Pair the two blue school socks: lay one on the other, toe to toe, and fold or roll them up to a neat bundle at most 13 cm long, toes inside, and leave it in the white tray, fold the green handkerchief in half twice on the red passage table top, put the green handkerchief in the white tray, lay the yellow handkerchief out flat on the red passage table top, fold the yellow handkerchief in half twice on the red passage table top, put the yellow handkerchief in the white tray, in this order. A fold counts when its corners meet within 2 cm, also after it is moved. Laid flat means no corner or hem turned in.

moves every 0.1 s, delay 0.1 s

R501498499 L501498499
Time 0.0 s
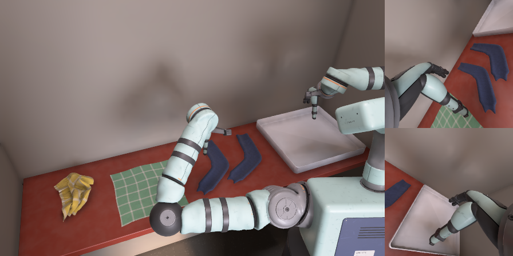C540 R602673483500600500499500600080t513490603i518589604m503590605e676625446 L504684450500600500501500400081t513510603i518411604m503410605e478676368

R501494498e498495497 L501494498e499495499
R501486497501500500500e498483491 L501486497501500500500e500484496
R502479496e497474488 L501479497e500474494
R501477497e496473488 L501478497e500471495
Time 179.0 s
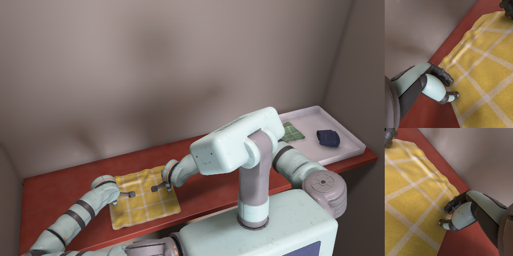C540 R470736445500600501470499595023t513522604i518558605m503558605e546673445 L422736430500600500530500405023t512478604i518443605m503443605e397689340

Rt500501500i500498500m500498500 Lt501499500i500502500m500502500
Rt500504500i500496500m500496500 Lt500496500i500504500m500504500
hold
Ri500496500m500496500 Li500504500m500504500
Rt500499500i500495500m500496500 Lt500496500i500504500m500504500
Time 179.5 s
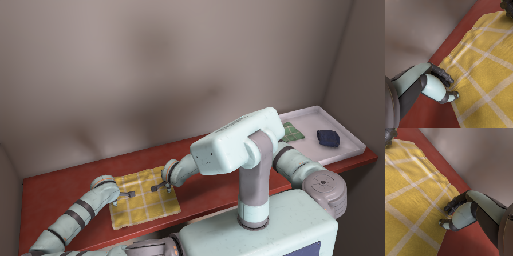C540 R470736445500600500470500595018t512523604i517555605m503554605e546673445 L422736430500600500530500405019t512477604i518446605m503446605e397689340

Rm500496500 Li500504500m500504500
Ri500495500m500496500 Lt500496500i500504500m500504500
Ri500495500m500496500 Lt501501500i500504500m500504500
Ri500495500m500496500 Li500505500m500504500
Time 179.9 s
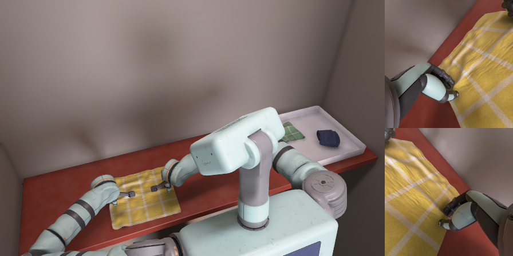C540 R469736445500600500470500595014t512522604i517550605m503549605e546673445 L422736430500600500530500405013t512476605i518451605m503451605e397689340

Ri500495500m500496500 L500504500i500505500m500505500
Ri500495500m500496500 Li500505500m500505500
Ri500495500m500496500 Li500505500m500505500
Ri500495499m500496500 Li500505499m500505500
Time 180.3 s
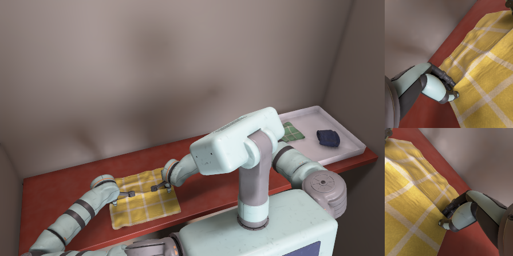C540 R469736445500600500470500595010t512522604i517544605m503545605e546673445 L422736430500600500530500405009t512478604i518456605m503456605e397689340

Ri500499500m500496500 Li500505499m500505500
Ri500501500m500496500 Lt501495499i500502499m500500499
Rt500502500i500501500m500501500 Lt501489498i499505498m500501499
Rt501508499i500496499m500500499 Lt502483495i499508496m500502498
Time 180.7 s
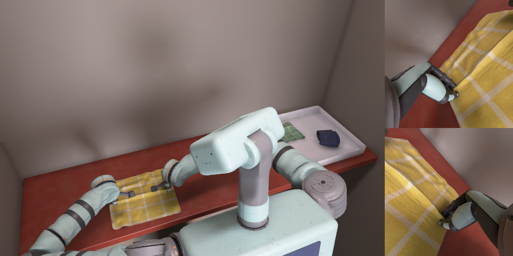C540 R470737445500600500470500595005t512523604i517541605m503539605e546673445 L422737430500600500530500405003t512476604i518461604m503461604e397689340

Rt501514497i499492497m500498499 Lt502484495i499508496
R501503501t502517495i499490496m500496498 L500502500m501503499
R501497501t502514496 L500496500t502486496
R501489501t502514496i500492496m501496498 L500488501
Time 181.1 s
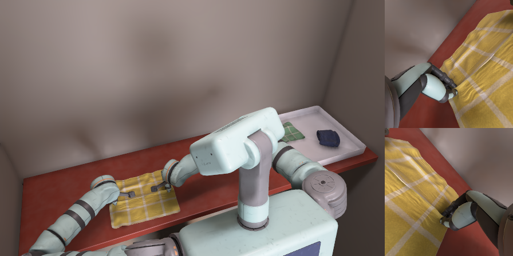C540 R470737445500600499470501595000t512528603i517539604m503539604e546673445 L422737430500600499530499405000t513472603i518461604m504462604e397689340

R501479500i500491496 L501478500i498509496m500503498
R502473498t502514495m501495498 L503472498t502486496m500504498
R503474498 L503474497
R502479499t502515495i496491496m500494498 L501479499t502485495i497510495m500505498
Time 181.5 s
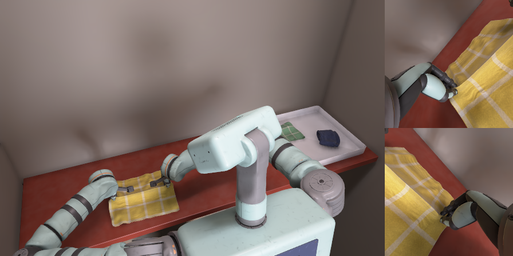C540 R469728445500600500469500595000t512529603i520538604m504539604e547667446 L422728430500600500530500405000t513471604i519461604m504462604e396683340

R501488500 L500488500
Li497511495
Ri497490495m500494497 Lt502485495m500505498
Rt502516495i497490495
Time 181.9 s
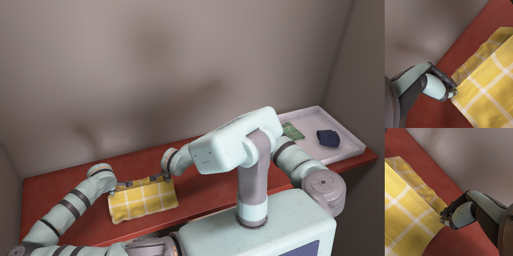C540 R469724445500600500469500595000t512529604i519538604m504538605e547665446 L422724430500600500530500405000t512471604i517461605m504462604e396681340

hold
hold
Ri499488494
Lm500505497
R502491499 L502490499
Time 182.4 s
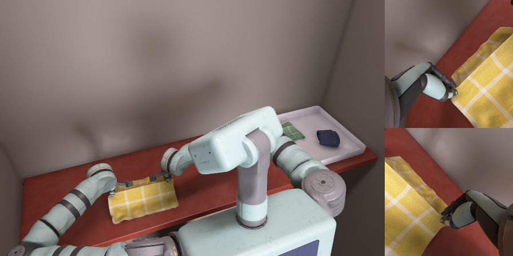C540 R470724445500600500469500595000t511529604i517539605m502539605e547665446 L422724430500600500530500405000t512472604i517461604m503463605e396681340

R503480498 L503479498500499500500
R507472495 L507471494t503484495
R512469491500499500500 L513468488500499500500
R519472485500498500500 L521473482500498500500
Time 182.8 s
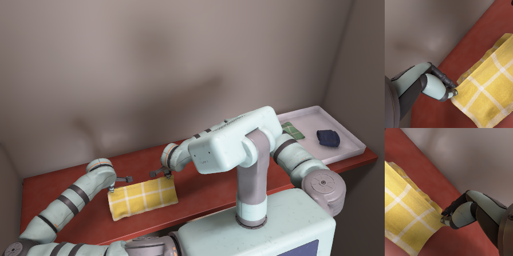C540 R471715444500600500469500595000t511529604i517539605m502539605e549657447 L424715428500600500531500405000t512472604i517461604m503463605e395674340

R525479480500498500500 L526480477i499512494
R527486479 L527486475500499500500t503484494
R525490480500499499500 L526490477500498500500
R520492484500498499500 L521493481
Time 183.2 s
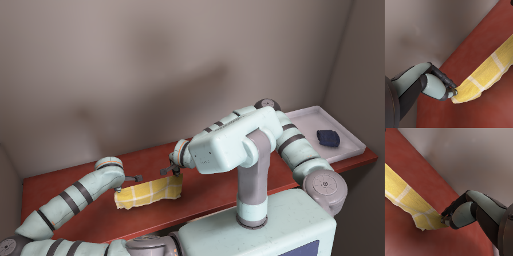C540 R482707435499600500467499594000t511529604i517539605m502539605e555648448 L434707418500600501534501406000t512471604i517461605m502463605e394668338

R515495489 L516495486499499500500
R507500499499499500500 L508500498499499500500
R499506511 L499505511
R494511521 L493510520e502520513
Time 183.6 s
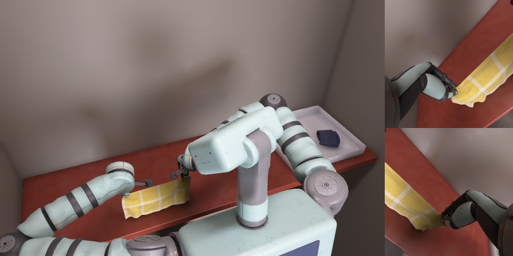C540 R486707434500600500465500594000t511529604i517539605m502539605e558648449 L439707416500600500535500406000t512471604i517461605m503463605e395669341

R491513526 L491513525
R491515527 L491515527
R491517527 L491517527
R491518527 L491518527
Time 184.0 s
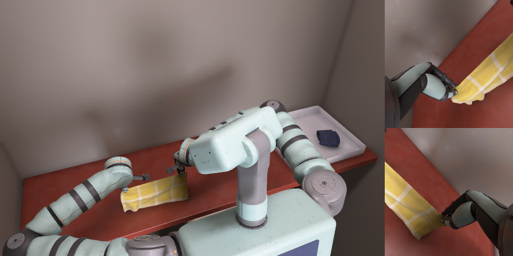C540 R482713445500600499465501594000t511529604i517539605m502539605e559658450 L435713427500600499535499406000t512471604i517461605m503463605e396678348

R491519527 L491519526
R492520526 L491519525
R492521525 L491521525
R492522524 L491522525
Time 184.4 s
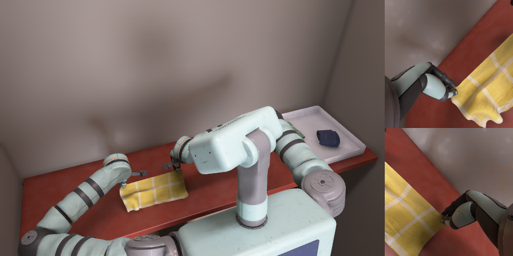C540 R477723456500600499465501594000t511529604i517539605m502539605e558667450 L430722439500600499535499406000t512471604i517461605m503463605e399686354

R492522524 L492521524
R492519524 L492519523
R492516523 L492516523
R493512521 L493511521
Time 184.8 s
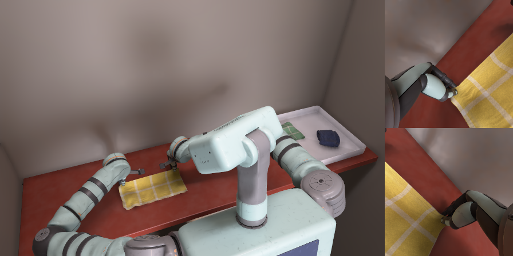C540 R473732467500600499465501594000t511529604i517539605m502539605e555674449 L426732450500600499535499406000t512471604i517461605m503463605e404693361

R495507517 L494506517
R497503510 L497502510
hold
hold
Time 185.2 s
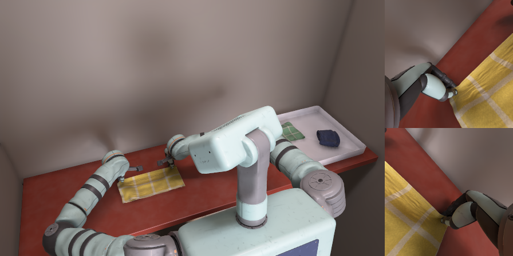C540 R471736474500600499465501594000t511529604i517539604m502539605e553676448 L424736456500600500535500406000t512471604i517461605m503463605e406694364

hold
hold
hold
R501497500
hold
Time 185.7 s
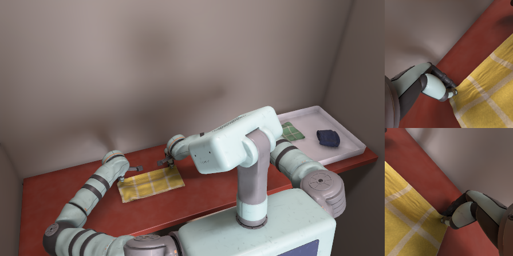C540 R471736474500600500465500594000t511529604i517539604m502539605e553676448 L424735456500600500535500406000t512471604i517461605m503463605e406694364

R502498499
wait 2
Rt503515495i499489495 Lt502485495i499511495
Rt503509497i500497498m501500498 Lt502491497i500503498m501498499
Rt502499500i500509501m501511500 Lt501500500i501491501m500488501
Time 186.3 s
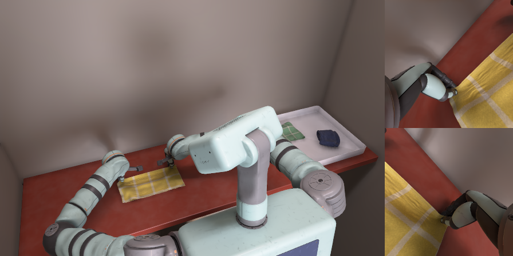C540 R471735474500600500465500594000t511529604i519539605m502539605e553676448 L424735456500600500535500406000t512471604i517460605m503462605e406694364

Rt501494501i499515501m500516501 Lt501506501i501485501m500484501
Rt501492501i500516500m501516500 Lt501508501i500484500m501484500
Rt500494501i500511500m501509500 Lt500506501i500490500m501491500
Ri500504500 Li500496500
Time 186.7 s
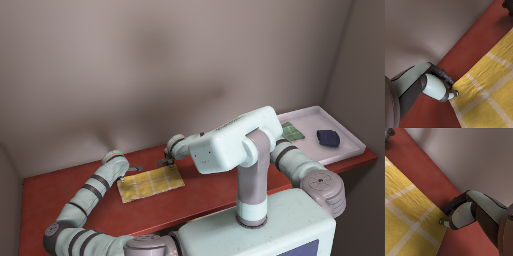C540 R471735474500600500465500594019t513524605i518555605m503555605e553676448 L424735456500600500535500406019t513477605i518445605m503445605e405694364

hold
R501495499500499500500 L501496499
R501487499500497500500 L501489499500502500500
R502477497500494500500t500497500i500503500m500503500 L502481499500506500500t500503500i500497500m500497500
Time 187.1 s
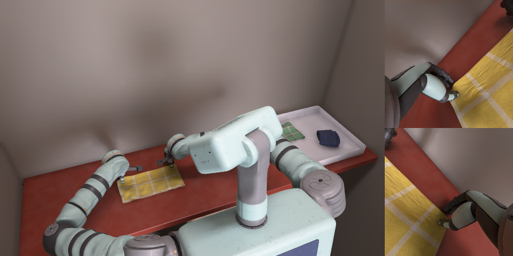C540 R471733474500600500463500593020t513523605i518555605m504556605e554675448 L424734456500600500534500406021t513477605i518444605m504444605e405693364

R503469493500489500500t500493500i500507500m500507500 L503474498500512500500t500507500i500493500m500493500
R505464487500484500500m500506500 L505469495500517500500i500494500
R507464476500482500500 L507465492500518500500
R509465468500481500500 L510463489500518500500
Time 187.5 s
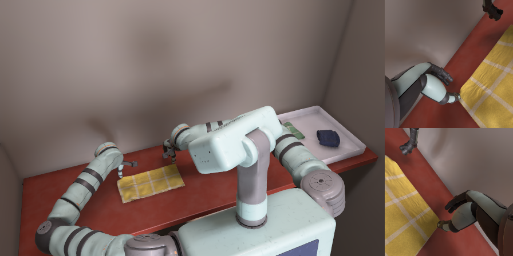C540 R472719468500600500444500583032t512517605i518562605m504562605e561668451 L425721454500600500512500401033t512483605i518438605m504438605e402686362

R510470466500481500500 L512466486500519500500
R510475467499481500500 L512471486500519500500
R508480471499481500500 L511477487499518500500
R506485479500484500500 L509482490499516499500
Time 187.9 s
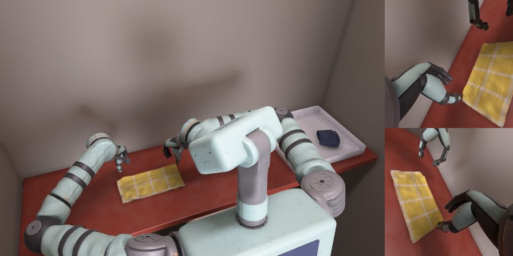C540 R476708454500600501422499563033t512516605i518562605m504562605e568662453 L430709448499600500483500401034t512484605i518438605m504438605e399680358

R504492489499491500500 L506490495500509499500
hold
hold
hold
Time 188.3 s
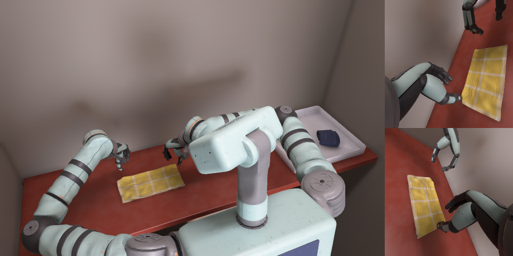C540 R476706451500600500417500556033t512516605i518562605m504562605e570662453 L431706447500600500475500403034t512484605i518438605m504438605e399679358

R497503497500493500500 L505502502500508500500
R492507495500485500500 L509507505500516500500
R489510495500483500500 L511511508500518501500
R487512495500483500500 L513512510500518501500
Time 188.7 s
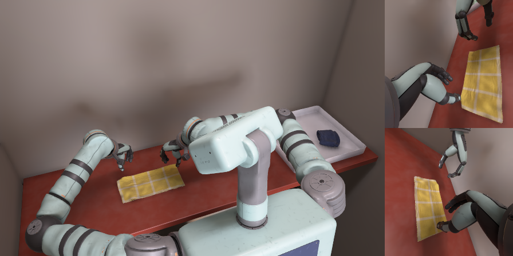C540 R472710449500600500407500537033t512516605i518562605m504562605e568666453 L435711450500600500454500411034t512484605i518438605m504438605e401682361

R485514493500483501500 L515513510500517500500
R484516492500483501500 L516515511500517500500
R483517491501483500500 L517517512500518500500
R482518491501483500500 L518518512500518500500
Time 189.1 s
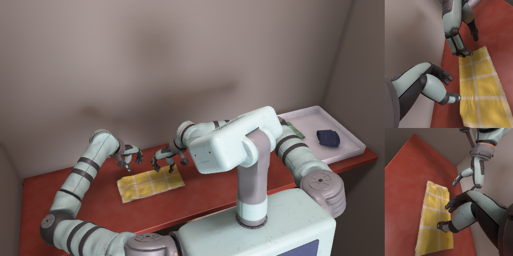C540 R464718446501600500401501512034t512516605i518562605m504562605e562673451 L442718456500600500431500427034t512484605i518438605m504438605e406688370

R483519492500483501500 L517519511500517500500
R485519493500483501500 L515519510500517500500
R488519494500482501500 L513519508501518500500
R492519495500482501500 L510519506501518501500
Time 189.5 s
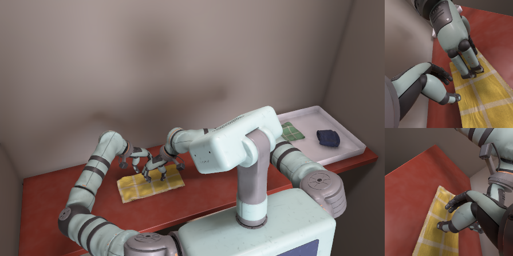C540 R458727444500600500401500488034t512516605i518562605m504562605e554682447 L447727460501600500416500446034t512484605i518438605m504438605e414693378

R495518496501483500500 L507517504500518501500
R497516497501484500500 L505515502500516500500
R499513498500490500500 L503513500500510500500
R500510499 L502511500
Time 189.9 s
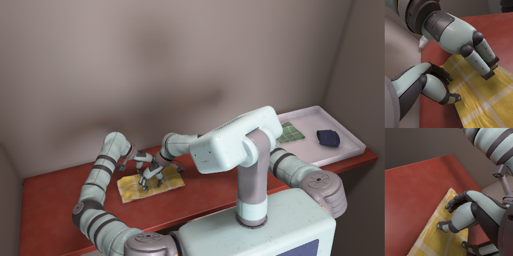C540 R456735443500600499406500466034t512516605i518562605m504562605e549688444 L449735461500600500406500466034t512484605i518438605m504438605e420695384

R501507499 L502508499
R502505499 L501505499
R502504500
R501504500
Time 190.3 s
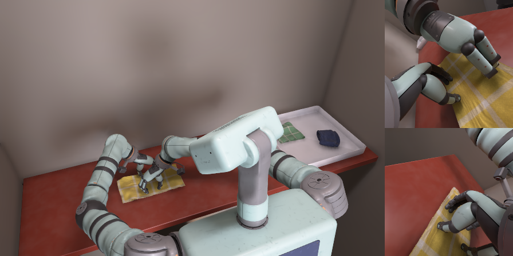C540 R456736442500600500406500466033t512516605i517563605m504563605e549689443 L449736461500600500406500467034t511485605i518438605m504438605e421696384

L500504500
Rt502500500 Lt502499499
Rt502504500i500498500m500498500 Lt502494499i500502500m500502500
Rt501506500i500496500m500495500 Lt501493500i500504500m500504500
Lt501495500
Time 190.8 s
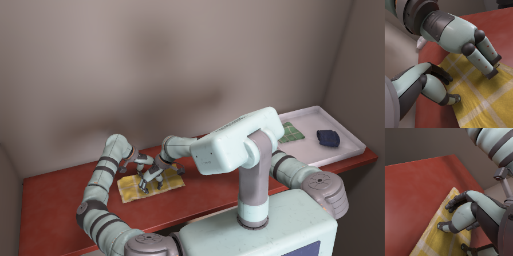C540 R456736442500600500406500466033t512516605i517562605m504562605e549689443 L449736461500600500406500467032t512483604i518439605m504439605e421696384

Ri500496500m500495500 Lt500496500i500504500m500504500
Rt501506500i500496500m500495500 Lt500496500i500504500m500504500
Ri500496500m500495500 Li500504500m500504500
Rt501503500i500496500m500495500 Lt500496500i500504500m500504500
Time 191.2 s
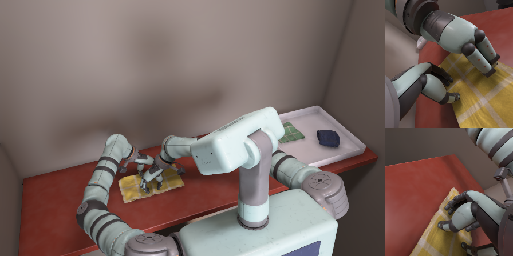C540 R456736442500600500406500466025t512519605i517558605m504556605e549689443 L449736461500600500406500467025t512481604i518443605m504444605e421696385

Rt501501499i500496500m500495500 Lt500495500i500504500m500504500
Ri500496500m500495500 Lt500495500i500504500m500504500
Rt501501500i500496500m500495500 Lt500494500i500504500m500504500
Rt501500500i500496500m500495500 Lt500494500i500504500m500504500
